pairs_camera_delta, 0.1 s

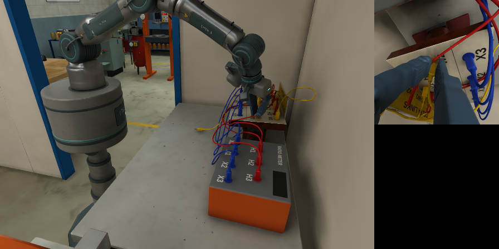R 250 -48 858, 28 68 67, -64 -39 66, 11. Base. Camera 532, -2 -89 -46

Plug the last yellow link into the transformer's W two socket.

position x=+0 y=+13 z=+7 rotation rx=+0.0 ry=+0.0 rz=+0.1 grip=-11 | base forward=+0 left=+0 turn_left=+0.0
